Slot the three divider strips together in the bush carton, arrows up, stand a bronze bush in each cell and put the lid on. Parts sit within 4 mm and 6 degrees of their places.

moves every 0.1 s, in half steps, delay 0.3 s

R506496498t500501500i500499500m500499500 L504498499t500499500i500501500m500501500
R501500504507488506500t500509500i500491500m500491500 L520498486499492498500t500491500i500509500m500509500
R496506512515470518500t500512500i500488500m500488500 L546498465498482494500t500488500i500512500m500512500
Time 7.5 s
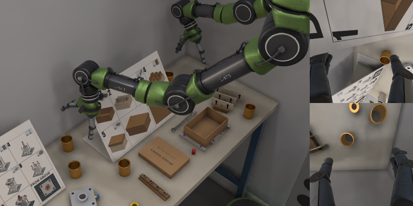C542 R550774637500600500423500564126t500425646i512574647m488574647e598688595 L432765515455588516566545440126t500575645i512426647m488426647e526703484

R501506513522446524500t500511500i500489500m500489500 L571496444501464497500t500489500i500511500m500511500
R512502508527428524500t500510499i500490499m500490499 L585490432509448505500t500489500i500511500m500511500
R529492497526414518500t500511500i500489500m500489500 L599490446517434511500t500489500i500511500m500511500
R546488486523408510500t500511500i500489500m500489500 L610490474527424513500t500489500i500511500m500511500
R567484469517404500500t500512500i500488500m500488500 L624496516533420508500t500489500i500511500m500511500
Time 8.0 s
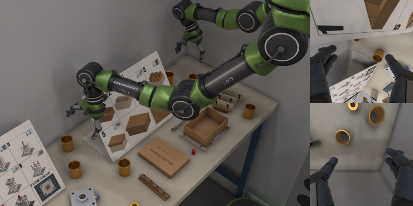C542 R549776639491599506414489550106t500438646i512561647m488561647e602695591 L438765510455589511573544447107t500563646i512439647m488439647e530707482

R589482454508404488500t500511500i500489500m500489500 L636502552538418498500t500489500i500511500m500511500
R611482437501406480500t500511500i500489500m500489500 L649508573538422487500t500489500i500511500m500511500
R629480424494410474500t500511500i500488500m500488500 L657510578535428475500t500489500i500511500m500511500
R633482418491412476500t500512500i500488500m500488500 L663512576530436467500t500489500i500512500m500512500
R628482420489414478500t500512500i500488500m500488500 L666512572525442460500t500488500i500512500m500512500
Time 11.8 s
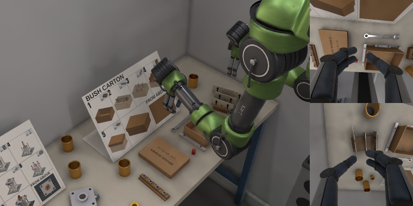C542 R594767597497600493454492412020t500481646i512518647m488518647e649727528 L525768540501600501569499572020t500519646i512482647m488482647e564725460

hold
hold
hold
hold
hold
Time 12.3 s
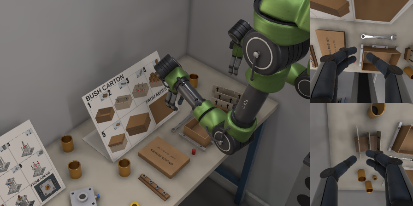C542 R596768600496600492453491412020t500481646i512518647m488518647e650727528 L527768543500600500569500572020t500519646i512482647m488482647e565726461

hold
hold
hold
hold
R501506497e498508501 L501506497e499508503
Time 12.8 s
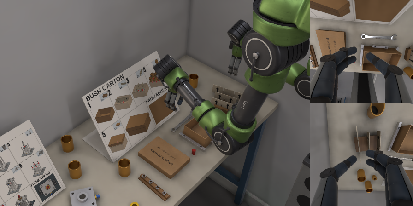C542 R596768600496600492453491412020t500481646i512518647m488518647e650727528 L527768543500600500569500572020t500519646i512482647m488482647e565726461

R502522499e498522501 L500522500e499522503
R502542499e498540501 L502542499e498540501
R502558499e500552500 L502558499e500552500
R502566499e500558500 L502566499e500558500
R501564497e500560500 L501564497e500558500
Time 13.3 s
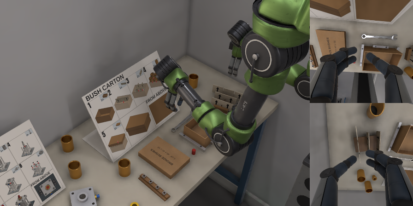C542 R596769600496600492453491412020t500481646i512518647m488518647e650728528 L527769543500600500569500572020t500519646i512482647m488482647e565726461

R501554497e498558501 L501554497e499558503
R501536497e497548504 L501536497e499546503
hold
hold
L502500499
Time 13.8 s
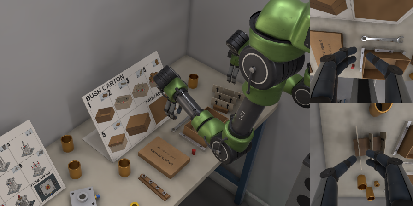C542 R596781600496600492453491412020t500481646i512518647m488518647e650738528 L527781543500600500569500572020t500519646i512482647m488482647e565737461

hold
hold
R495520504
R490542507
R489560510
R490566507t500505500i500495500m500495500
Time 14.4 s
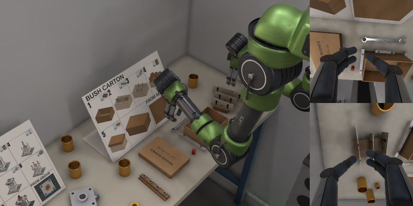C542 R596783600496600492453491412020t500481646i512518647m488518647e650742528 L527783543500600500569500572020t500519646i512482647m488482647e565741461

R494564505
R498556501t500506500i500494500m500494500
R499540498t500506500i500494500m500494500
R501522497t500505500i500494500m500494500
Rt500506500i500494500m500494500
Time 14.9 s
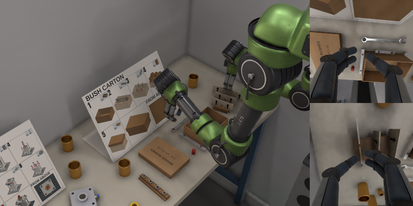C542 R594794602496600492453491412012t500485646i512514647m488514647e649742529 L527783543500600500569500572020t500519646i512482647m488482647e565741461

Rt500506500i500494500m500494500
Rt500504498i500496498m500496498
Rt500510495i500492496m500492496
Rt500515491i500488493m500488493
hold
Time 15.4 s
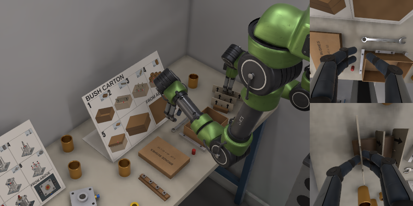C542 R594798601496600492453491412000t500491647i512508648m488508648e649742529 L527783543500600500569500572020t500519646i512482647m488482647e565741461

Rt500515492i500488494m500488494
hold
R502492499
R502466499
R500436496500498500500
R488412479500488500500
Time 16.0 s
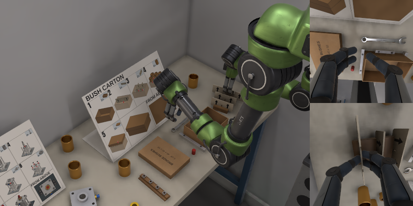C542 R594798601496600492453491412000t500492645i512507646m488507646e649742529 L527783543500600500569500572020t500519646i512482647m488482647e565741461

R477404456500474500500
R455424420498450501500
R437450388496428502500
R422472366496412500500
R417484356496406500500
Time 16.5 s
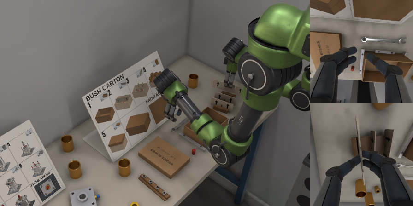C542 R592788599496600492458491410000t500492645i512507646m488507646e649742529 L527783543500600500569500572020t500519646i512482647m488482647e565741461

R415490350496402500500
R414492348496402500500
R413494347496402500500
R412492349496404500500
R422494366496414500500
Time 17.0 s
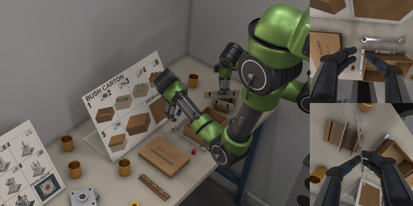C542 R578781576502599490510490401000t500492645i512507646m488507646e654742525 L527783543500600500569500572020t500519646i512482647m488482647e565741461

R437494388496428500500
R460496426496454502500
R478498459496474502500
hold
R499500494
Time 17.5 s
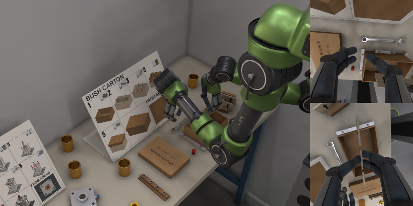C542 R563779549509599492564488424000t500493645i512507646m488507646e652742527 L527783543500600500569500572020t500519646i512482647m488482647e565741461

hold
hold
R504512503501500502500
R504522505502500504500
R506526504
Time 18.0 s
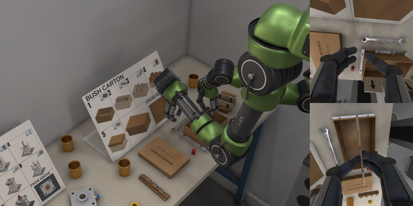C542 R560779544510599491572487432000t500493645i512507646m488507646e651742527 L527783543500600500569500572020t500519646i512482647m488482647e565741461

R505524502
R503520501
R503520501
R502524499
R502528499
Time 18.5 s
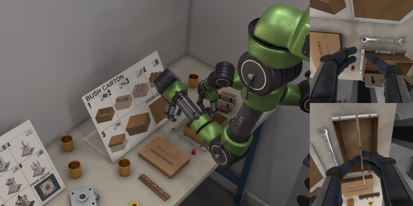C542 R560783545508599492572488432000t500493645i512507646m488507646e652742527 L527783543500600500569500572020t500519646i512482647m488482647e565741461

R502538499
R502544499
R502548499
R502550499
R502550499
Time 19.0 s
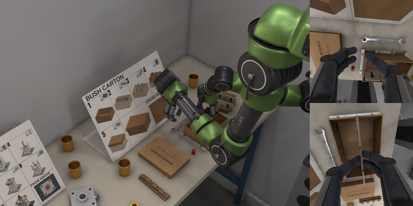C542 R560789545508599492572488432000t500493645i512507646m488507646e653742527 L527783543500600500569500572020t500519646i512482647m488482647e565741461

R502546499
R502532499
hold
R501506497
hold
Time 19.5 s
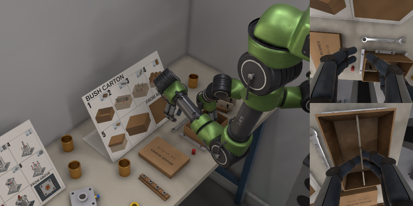C542 R560798545508599492572488432000t500493645i512507646m488507646e654742526 L527783543500600500569500572020t500519646i512482647m488482647e565741461

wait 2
R502500499t500511495i500490496m500490496
Rt500504499i500497499m500497499
Rt500499500i500501500m500501500
R502502499t500498500i500502500m500502500
R502502499t500497500i500503500m500503500
R502496499t500496500i500504500m500504500
R502470499t500493500i500507500m500507500
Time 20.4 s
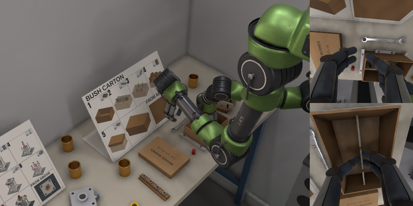C542 R560800545508599492572488432000t500491645i512508647m488508647e654742526 L527783543500600500569500572020t500519646i512482647m488482647e565741461

R509442500502502499500t500496500i500504500m500504500 L505498502
R533422509503514501500t500494500i500506500m500505500 L527498516500496500500
R564418518504528503500m500504500 L557498535498494501500
R602438528504544503500i500503500m500503500 L593500560497490504500
R631460537506556504500 L618500579497486504500
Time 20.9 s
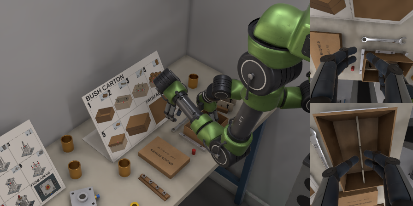C542 R561797545508599492572489432012t500485645i512514646m488514647e654742526 L527783543500600500569500572020t500519646i512482647m488482647e565741461

R651480541506562504500 L636500590497484504500
R657488544508566503500 L643500595497482504500
R659490543508568503500 L646500596497482504500
R659492543509568500500 L646500596497482504500
R658492542509568500500 L643500595498484501500
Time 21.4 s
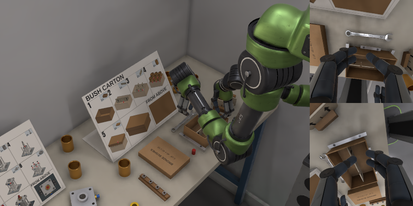C542 R578786550504600493551492415020t500481645i512518647m488518647e670740523 L543783554498600498564503577020t500519646i512482647m488482647e567740463

R653492542509566500500 L643500595498484501500
R635492535508558498500 L643498595498484501500
R609494528508546498500 L642498592499484503500
R570496515505530497500 L625498580499484503500
R537498507 L599498563498488501500
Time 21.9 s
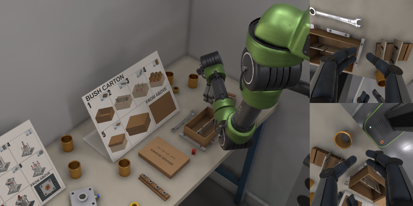C542 R609784559500600497509497400020t500481645i512518647m488518647e690732511 L570784572497600494555507583020t500519646i512482647m488482647e571738476

L564498540500492500500
L535498521
hold
hold
hold
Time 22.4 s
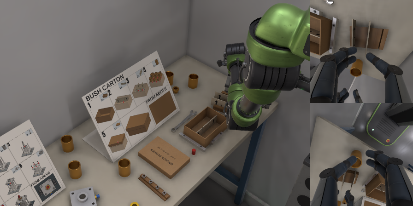C542 R623784563500600500488500401020t500481645i512518647m488518647e694727501 L593784587496600492547509588020t500519646i512482647m488482647e578732490

hold
hold
hold
L498498496
hold
hold
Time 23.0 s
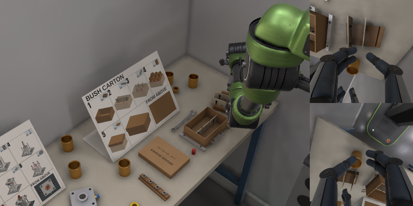C542 R623784563500600500488500401020t500481645i512518647m488518647e694727501 L595784589496600492546509588020t500519646i512482647m488482647e579731491

L500498496
hold
L500498496
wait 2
L499516498
L499536498
L499554498
L498562496t500495500i500505500m500505500
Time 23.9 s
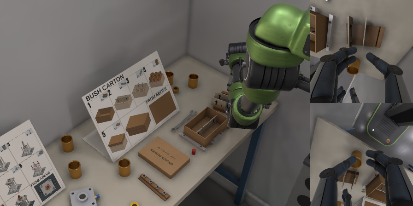C542 R623784563500600500488500401020t500481645i512518647m488518647e694727501 L595784588496600492546509588020t500519646i512482647m488482647e579731491

L498562496
L498556496500500500500t500495500i500506500m500506500
L498540496t500495500i500506500m500506500
Lt500495500i500506500m500506500
Lt500495500i500506500m500506500
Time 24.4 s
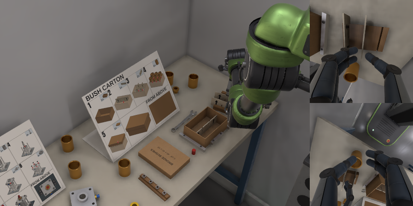C542 R623784563500600500488500401020t500481645i512518647m488518647e694727501 L595793588496600492546509588014t500516646i512485647m488485647e579731491

Lt500494500i500506500m500506500
Lt500499499i500502499m500502499
Lt500493496i500505497m500505497
L501500497t500488493i500509495m500509495
Lt500484492i500512494m500512494
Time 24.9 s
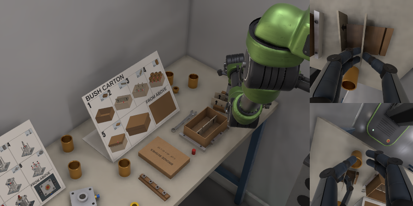C542 R623784563500600500488500401020t500481645i512518647m488518647e694727501 L594798588496600492546509588000t500510646i512492647m488492647e579731492

hold
Lt500486493
L499492498
L499470498
L497440495
L490416480500502500500
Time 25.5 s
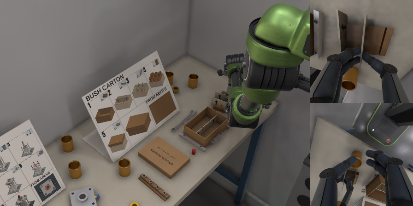C542 R623784563500600500488500401020t500481645i512518647m488518647e694727501 L595798588496600492546509588000t500508644i512493646m488493646e579731492

L478406459500506500500
L459426424498514501500
L442452393496520502500
L430478367495524503500
L423490358495526503500
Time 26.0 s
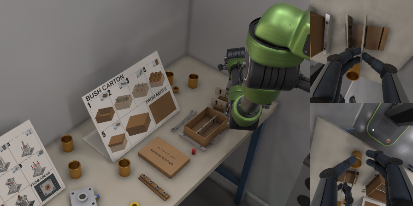C542 R623784563500600500488500401020t500481645i512518647m488518647e694727501 L593788586496600492547509588000t500508644i512493646m488493646e578732489

L423498353495526503500
L424500357496526502500
L433502375496524502500
L447502399496520502500
L466500434
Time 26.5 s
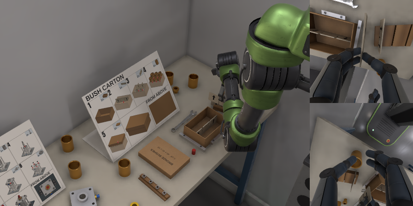C542 R623784563500600500488500401020t500481645i512518647m488518647e694727501 L581782564493599492559511580000t500508644i512493646m488493646e574739469

hold
hold
hold
hold
L499500498
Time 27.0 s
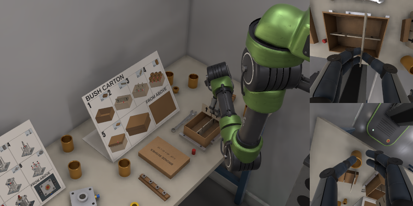C542 R623783563500600500488500401020t500481645i512518647m488518647e694727501 L571782546492599491568512572000t500508644i512493646m488493646e573742454

L499502498
L499512498
L499522498
L499530498
L499532498
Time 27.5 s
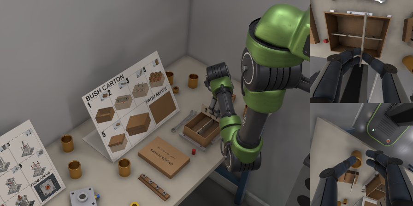C542 R623784563500600500488500401020t500481645i512518647m488518647e694727501 L570782546491599491568513572000t500508644i512493646m488493646e573742454

L499534498
L501536497
L501538497
L501538497
L499538498
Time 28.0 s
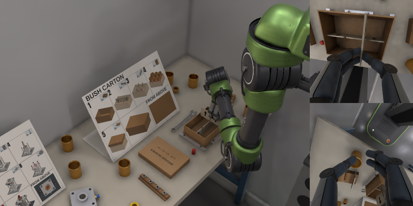C542 R623784563500600500488500401020t500481645i512518647m488518647e694727501 L570788545491599490568513572000t500508644i512493646m488493646e573742453

L500538500
L500538500
L502536499
L501526497
hold
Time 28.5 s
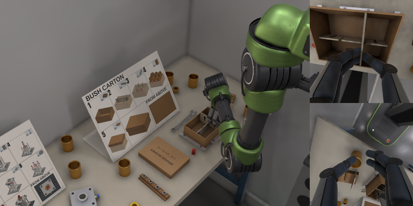C542 R623784563500600500488500401020t500481645i512518647m488518647e694727501 L570795545491599490568513572000t500508644i512493646m488493646e573742453

hold
hold
Lt500487494
hold
hold
hold
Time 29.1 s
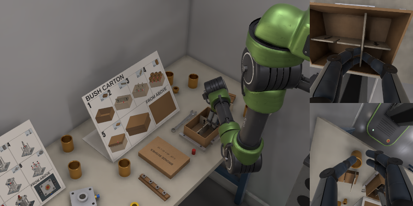C542 R623784563500600500488500401020t500481645i512518647m488518647e694727501 L570799545491599491568513572000t500508644i512493646m488493646e573742452

L500500500
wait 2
R480502501503488501500 L500502500t500493497i500506497m500506497
R460506504507476501500 Lt500501500i500501500m500501500
R445508506509466500500 Lt500502500i500499500m500499500
R445508506509466500500 L500498500t500503500i500497500m500497500
R458504505507474501500 L500476500t500503500i500496500m500496500
L504446505t500499500i500499500m500499500
L516424523502494499500t500506500i500492500m500492500
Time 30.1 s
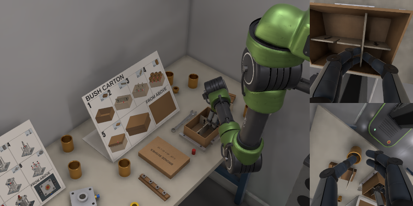C542 R617784564500600503500503400020t500481645i512518647m488518647e694728504 L570800546491599491568513572001t500510645i512492646m488492646e573742452

R499498498500498500500 L531418550502488499500t500506500
L549434583502478499500t500507500
L562456610504472498500
R500500500 L574474626504468498500i500498500m500498500
L576484630504468498500
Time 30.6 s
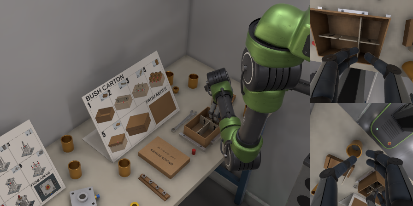C542 R613785564500600506508506401020t500481645i512518647m488518647e693730507 L573789550492599491566512574015t500516645i512484646m488484646e573742455

R499500498 L568486614505472497500t500500501
L555490591505478497500
L536492556
hold
hold
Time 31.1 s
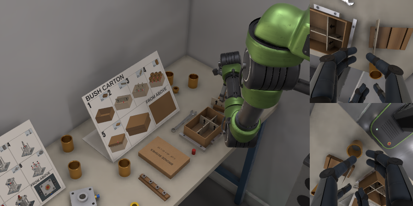C542 R613785565500600505508505401020t500481645i512518647m488518647e693730507 L586785573495599491550510586020t500519645i512482646m488482646e575738475

L503498501
hold
hold
L499518498
L499536498
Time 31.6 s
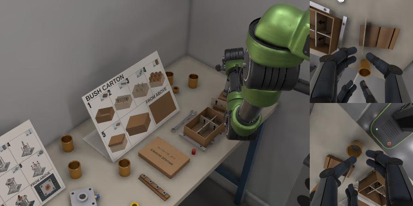C542 R613785565500600505508505401020t500481645i512518647m488518647e693730507 L589784578496600492546509588020t500519646i512482646m488482646e577736481

L498554496
L498562496t500495500i500503500m500504500
L500562496i500504500
L501558497t500494499i500504500m500504500
L501540497t500494500i500504500m500504500
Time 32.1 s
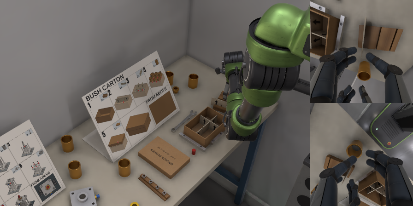C542 R613785565500600505508505400020t500481645i512518647m488518647e693730507 L589789579496600492546509588020t500519646i512482646m488482646e577736481

Lt500495500i500504500m500504500
Lt500495500i500504500m500504500
Lt500495500i500504500m500505500
Lt500496500i500504500m500505500
Lt500500499i500505500m500502500
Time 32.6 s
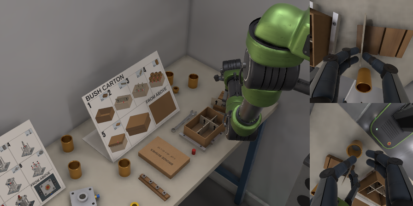C542 R613785565500600505508505400020t500481645i512518647m488518647e693730507 L589798579496600492546509588005t500510646i512488646m488488646e577736481

Lt500496498i500502499m500502499
Lt500490495i500506497m500507497
Lt500484492i500509495m500511495
Lt500484492i500511495m500512495
hold
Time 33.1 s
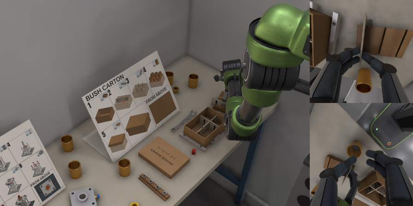C542 R613785565500600505508505400020t500481645i512518647m488518647e693730507 L589798579496600492546509588000t500508645i512491647m488491647e577736481

Lt500486493
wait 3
L500468496
L499438494
L488410479500502500500
L473404458498506501500
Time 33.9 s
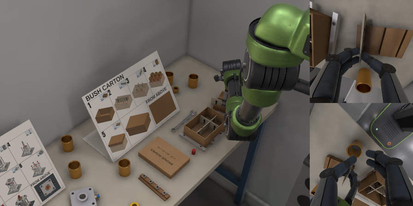C542 R613785565500600505508505400020t500481645i512518647m488518647e693730507 L589798579496600492546509588000t500506645i512491646m488491646e577736481

L451426421498512501500
L430454392496520502500
L416480367496524502500
L410492359495526503500
L408498356495526503500
